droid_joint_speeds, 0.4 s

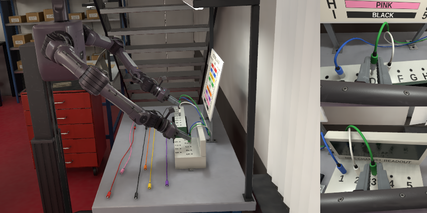R joints 63 46 -113 83 14 -29 92, 640 -211 960, 83 14 -55, 17 -99 0, 12. L joints 59 52 -104 95 13 -34 85, 613 195 1001, 83 -15 -53, -18 -98 0, 12. Torso joints 918. Base. Camera 549 -1727 1630, -2 95 -32, 100 1 -5

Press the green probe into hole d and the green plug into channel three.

[-0.15, -0.12, -0.09, -0.22, 0.46, 0.08, -0.09, 1.00, -0.11, -0.06, -0.09, -0.10, 0.45, 0.07, -0.19, 1.00, 0.002, 0.000, 0.000, 0.000]
